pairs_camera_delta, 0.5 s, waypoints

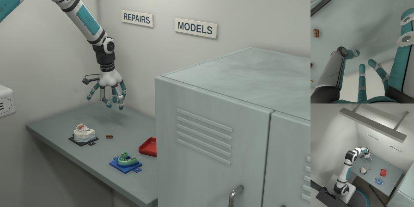R -177 -6 1647, 11 89 44, 61 -41 68, 33, tips 0 -24 147, 112 -36 129, 14 20 146, -14 20 147, -56 -18 147. Base. Camera 695, -2 -93 -37

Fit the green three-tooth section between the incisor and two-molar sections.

position x=-36 y=-48 z=+132 rotation rx=-2.2 ry=-36.2 rz=-18.5 index index_x=+0 index_y=+0 index_z=+0 middle middle_x=+0 middle_y=+0 middle_z=+0 ring ring_x=+0 ring_y=+0 ring_z=+1 little little_x=-1 little_y=+0 little_z=+1
